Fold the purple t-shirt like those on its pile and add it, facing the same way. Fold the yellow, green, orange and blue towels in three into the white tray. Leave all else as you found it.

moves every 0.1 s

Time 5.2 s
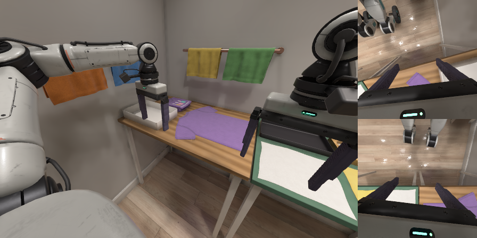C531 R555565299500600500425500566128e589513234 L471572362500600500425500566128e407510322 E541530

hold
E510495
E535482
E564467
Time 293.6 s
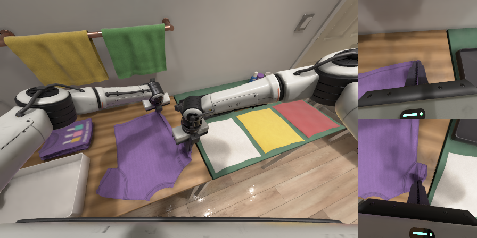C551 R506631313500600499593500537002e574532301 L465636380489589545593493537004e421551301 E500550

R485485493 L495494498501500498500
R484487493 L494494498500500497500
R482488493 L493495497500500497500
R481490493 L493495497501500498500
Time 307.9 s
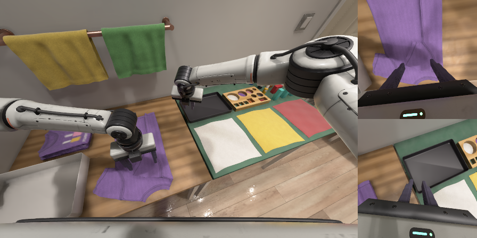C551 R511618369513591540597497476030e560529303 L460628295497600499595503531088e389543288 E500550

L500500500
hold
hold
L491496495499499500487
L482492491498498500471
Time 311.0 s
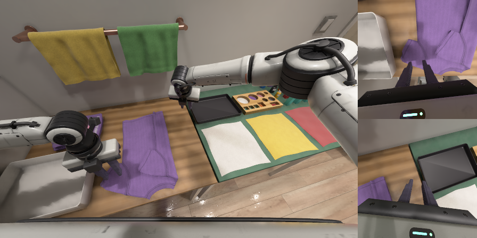C551 R507618369512591541597497477030e557529303 L435622284498600491595505532035e368539264 E500550

R497500500500499500500 L507500506500503500500 B500500517
R497500500 L508500506500503500500 B500500518
L508500507500503500500 B500500519
R498500500 L508500508500503500500 B500500520
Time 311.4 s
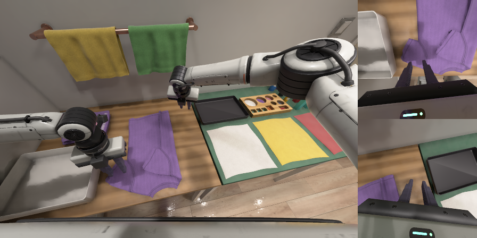C551 R506618369512591541598497478030e557530303 L439622287498600491596505528035e371538269 E500550

R498500501 L509500507500504499500 B500500521
R498500500500499500500 L510500507500504499500 B500500521
R498499500 L511500507500504500500 B500500522
L512500507500504500500 B500500523
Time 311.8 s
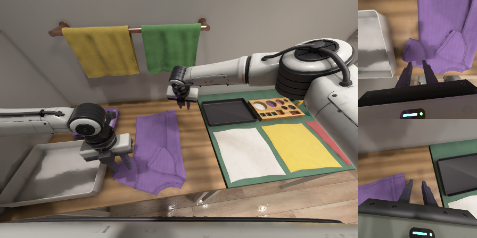C551 R505618369512591541598497479030e556530303 L443622290498600490597504522035e375539274 E500550

R498500500 L512500508500504500500 B500500523
L512500508500505500500 B500500523
L512500508500505500500 B500500523
R500500501 L512500508500504500500 B500500524
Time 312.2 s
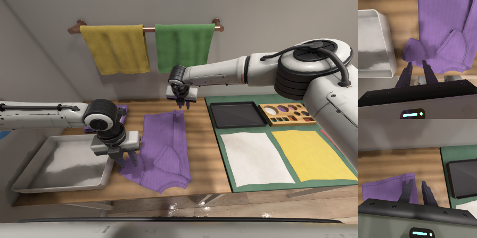C551 R505618369512591541598497479030e555530303 L449622293497599490599505515035e380539280 E500550

R499500501 L513500507500504500500 B500500524
L513500507500505499500 B500500524
L513500507501505499500 B500500524
L514500507501505500500 B500500524
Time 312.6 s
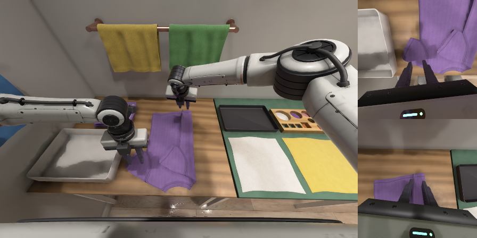C551 R504618369512591541598497479030e555530303 L454623296497600491600504508035e385540285 E500550

L514500507500505500500 B500500524
L514500507500504500500 B500500523
L514500506500504500500 B500500523
R501500499 L514500505500505500500e514497510 B500500523
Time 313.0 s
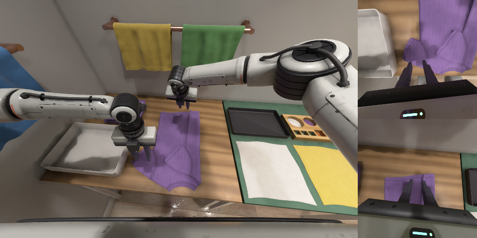C551 R504618369512591541598497479030e555530303 L461623299496600491600504501035e392540290 E500550

L513500505500505500500 B500500522
R502500500 L513500505500504500500 B500500521
R502500501 L513500505500504499500 B500500521
L513500505500504500500 B500500520
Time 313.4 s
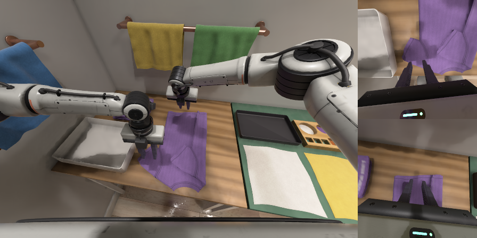C551 R505618369512591541598497479030e556530303 L467623302495600491600504494035e398540294 E500550

R502500500 L513500504500504500500 B500500519
R503500499 L512500504501504500500 B500500518
L511500503501504500500 B500500517
R502500500500501500500 L511500503500504500500 B500500516
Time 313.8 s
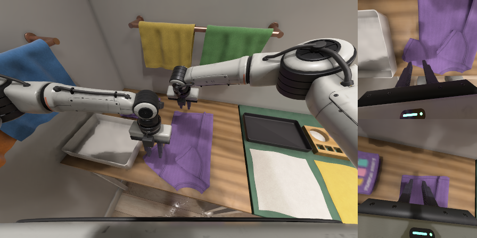C551 R506618369512591541598497479030e557530303 L472623303494600492599505487035e403540297 E500550

R502500500 L511500503500503499500 B500500515
R503500500 L510499503500503499500 B500500514
L510499502500503500500 B500500513
R502500500 L509500501500503500500 B500500512
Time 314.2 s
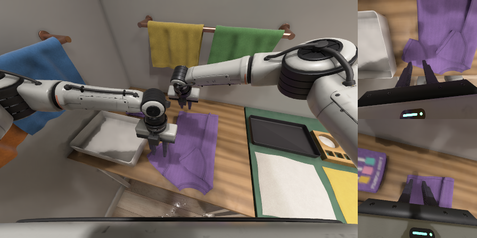C551 R507618369512591541598497478030e557530303 L477622304494600492598504482035e408540299 E500550

R503500500500501500500 L508501501500503500500 B500500510
R504500500 L507500502500502500500 B500500509
R504500499 L507500501500502500500 B500500508
R503500500 L506500501 B500500506
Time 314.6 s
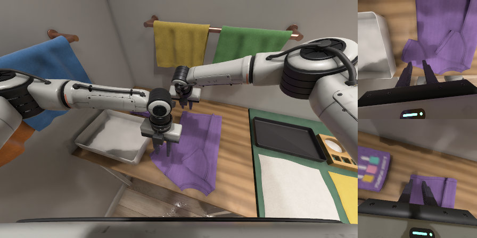C551 R508618369512591541597497477030e558529303 L480623305494600492598504479035e411541300 E500550

R503500500500501500500 L505500501500501500500 B500500505
R504500500 L504500501 B500500504
R504500499 L503500500500501500500
R503500499500501500500 L503500500
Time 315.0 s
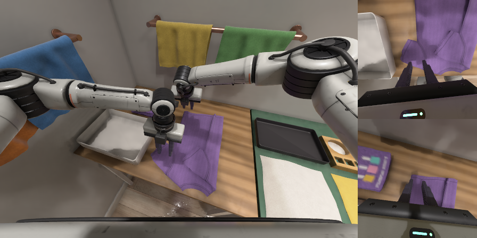C551 R510618369513591540597497476030e560529303 L482623305494600492597504477035e413541301 E500550

R503500500 L502500500500501500500
R503500500 L501500500
hold
R500500500
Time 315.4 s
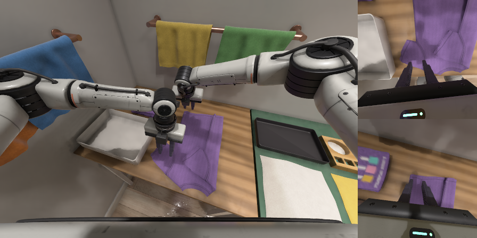C551 R511617369513591540597497475030e560529303 L483623305494600492597504476035e414541301 E500550

hold
hold
R500502501 L498500501500500500497
R498510507500502501500 L485502504498502499500
R495520513500503501500 L472506508497504499500
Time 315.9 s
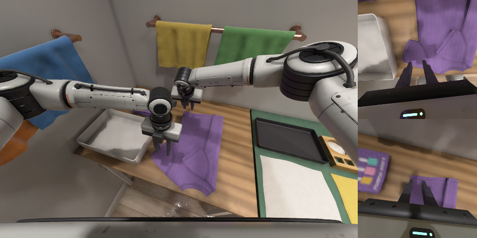C550 R510621371513591540596498473030e559531303 L478623307494599491597503474032e411541300 E500550

R494526514500503501500 L471512508496504498500
R496528513501503502500 L476517506496503498500
R498527510 L484524504
R499524506 L491528502
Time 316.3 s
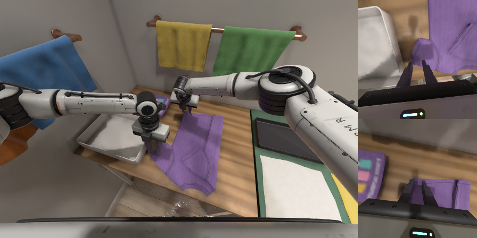C551 R509633376513591540595499470030e552541303 L469632309496599486596500471032e403545296 E500550

R499514503 L497518501
L499506500500501500497
hold
hold
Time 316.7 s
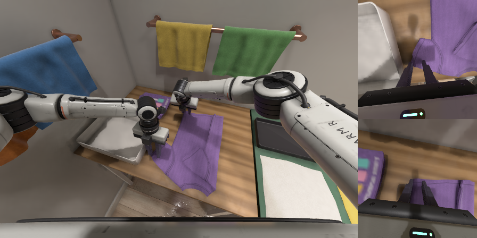C551 R509635376513591540596499470030e551544303 L469635309496599486595500470032e403548296 E500550

hold
hold
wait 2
R501502500 L500502500
R501504500 L500504499
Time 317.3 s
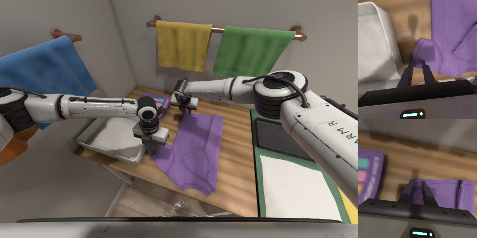C551 R509636376513591540596500470030e551544303 L469636309496599486595500470029e403548296 E500550

R501506500 L500506499
R501506500 L500507499
R501505500 L500506499
R501505500 L500505499
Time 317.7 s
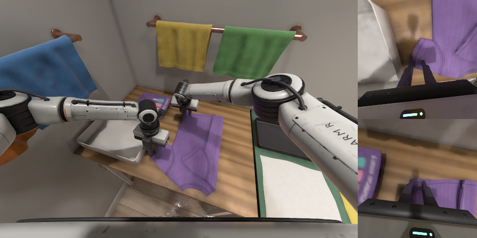C551 R509638376513591540596499470030e551545302 L469639308496599486595500470029e403550296 E500550

hold
hold
L500501500
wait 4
R500502501
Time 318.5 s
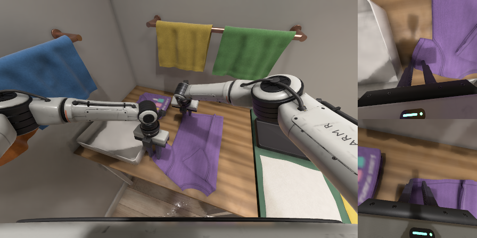C551 R509639376513591540596500470030e550546302 L468639308496599487595500470029e403550296 E500550

L500501499
L500502499
R500502500
R500503501
hold
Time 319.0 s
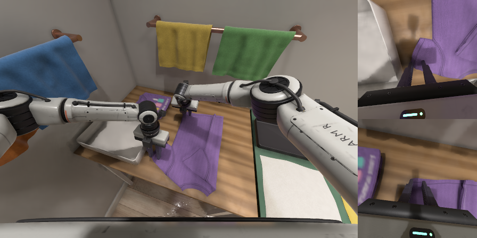C550 R510639377513591540596499470030e550546302 L469639308496599487595500470029e403550296 E500550

hold
L500502500
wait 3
R501503500500501500495 L500502500500500500496
hold
R502503500500500500490 L501502499500500500490
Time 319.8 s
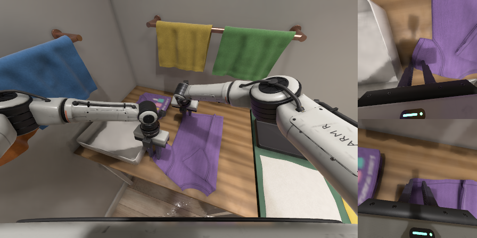C550 R510639377513591540595499470030e550546302 L469639308496599487595500470025e403550296 E500550

R503504500500500500490 L502502499500499500497
L502502499
R502503499499500500497 L502502499499500500500
R503504499499500500495 L502503499499501500496
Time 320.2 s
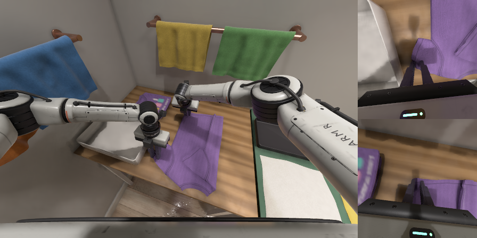C550 R510639377513591540595499470018e551546303 L469639308496599487595500470022e404550296 E500550

hold
R503504500500500500497 L502503499500500500490
R503504499
R503504499499500500497 L502503499499500500497
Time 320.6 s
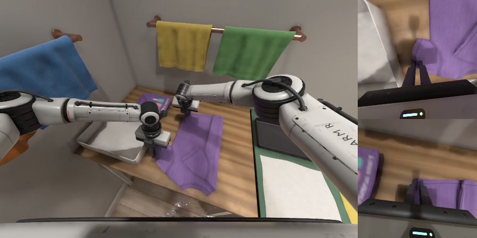C550 R511639377513590541595500470013e552546303 L470639308495599487595501470013e404550296 E500550

R504505499
R503505500500500500497 L502503499500500500497
R504505499 L502503499
L502502499499500500497
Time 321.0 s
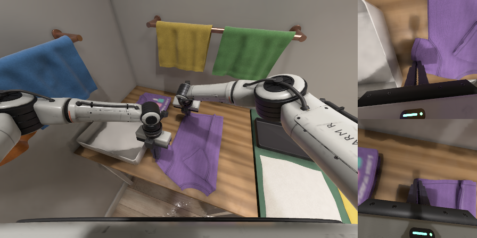C550 R511639377513590541596500470005e553546303 L471639308495599488595501470005e405550297 E500550

R504505499 L502503499
L502503499
R504505499 L502503499
L502503499
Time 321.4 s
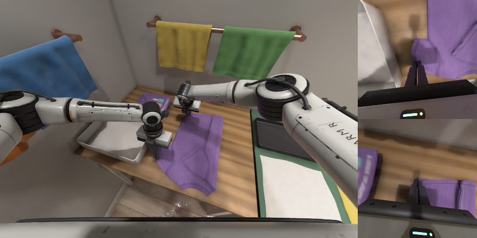C550 R512639376513590541595500470004e553545303 L471639308495599487595501470004e406551297 E500550

hold
hold
hold
hold
R503506499
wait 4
R504503499 L503496499
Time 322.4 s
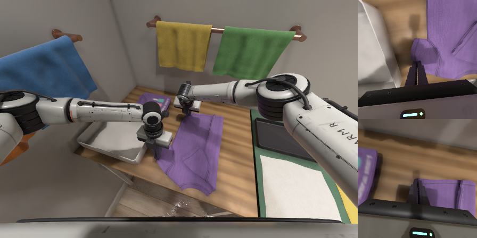C550 R512639376513590541596500470005e554545303 L471639308495599487595501470004e406551297 E500550

R504500499499501500500 L506489498500500499500
R504498499499501501500 L508485498
R504496499500500502495 L508485498
R504494499500500502500 L509485497
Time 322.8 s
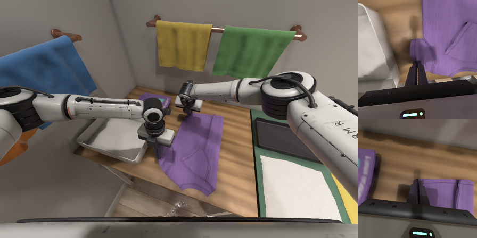C551 R514638376511591540595501470004e556544303 L475634306496599487595500470004e407548297 E500550

R504494499500500502500 L511485497
R504494499500500502500 L513485497501500499500
R505494499500500502500 L514486496
R505494498501500502500 L516487495
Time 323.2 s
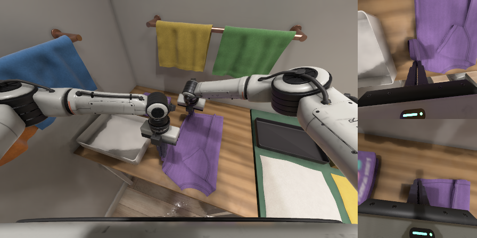C551 R516635375509591541595504470003e561541303 L480627305497599488595499470004e410546299 E500550

R505495498501500502500 L518488494
R507496498500500502500 L519489494
R507495498500500502500 L520490494501500500500
R507495498501500503500 L522491494
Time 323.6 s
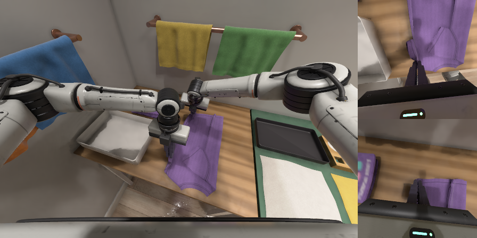C551 R518633374506591541595507470003e566539302 L488622302497599489595500470004e417544301 E500550

R507496498501500503500 L523493494e520495505
R507498497 L523496494e519497504
R507499497501500502500 L523498493501500499500e519500503
R508500498501500503500 L523500493e522500503
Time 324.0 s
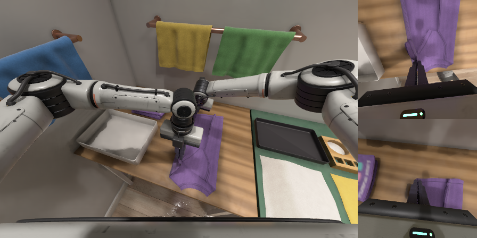C551 R522632373503590543595511470003e572538301 L499620299497599490595500470004e426543303 E500550

R508500498 L523502493
R508500498500501502500 L523503493
R507500498501501503500 L522503494501499499500
R507501497501500503500 L521506494
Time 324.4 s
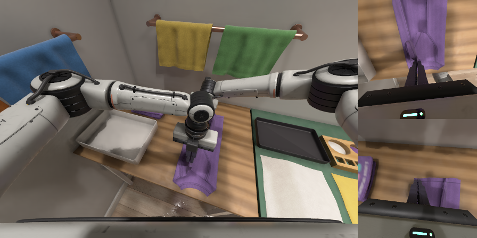C551 R525631372499590544594515469003e578537300 L509620296497600490595500470004e436543304 E500550

R507502498501500502500 L520508494
R506503498501500502500 L519510494501500500500
R506504498500500502500 L517512495
R505505498500500502500 L515513495501500499500
